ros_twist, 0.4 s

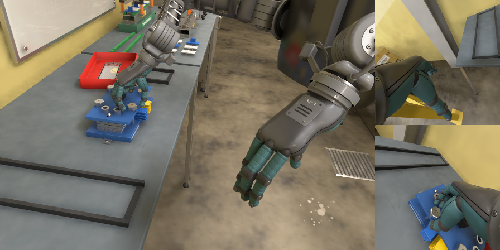R 513 -289 88, -1 1 -100, 98 -22 -1, 42, tips 15 18 124, 24 75 126, 7 76 125, -10 40 66. L 496 235 229, 0 0 -100, -100 0 0, 96, tips 15 12 123, 21 -106 124, 4 -106 125, -12 -107 122. Base. Camera 792 433 533, -46 -69 -56, -85 53 5

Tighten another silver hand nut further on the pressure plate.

right_twist: {linear: {x: 0.000, y: -0.004, z: 0.031}, angular: {x: 0.01, y: 0.00, z: 0.41}}
right_gripper: {position: 0.037}
right_thumb: {thumb_x: 0.002, thumb_y: 0.016, thumb_z: -0.001}
right_index: {index_x: -0.003, index_y: -0.012, index_z: -0.001}
right_middle: {middle_x: 0.000, middle_y: -0.010, middle_z: 0.000}
right_ring: {ring_x: 0.000, ring_y: 0.000, ring_z: 0.000}
left_twist: {linear: {x: 0.000, y: 0.000, z: 0.000}, angular: {x: 0.00, y: 0.00, z: 0.00}}
left_gripper: {position: 0.096}
left_thumb: {thumb_x: 0.000, thumb_y: 0.000, thumb_z: 0.000}
left_index: {index_x: 0.000, index_y: 0.000, index_z: 0.000}
left_middle: {middle_x: 0.000, middle_y: 0.000, middle_z: 0.000}
left_ring: {ring_x: 0.000, ring_y: 0.000, ring_z: 0.000}
cmd_vel: {linear: {x: 0.000, y: 0.000}, angular: {z: 0.000}}
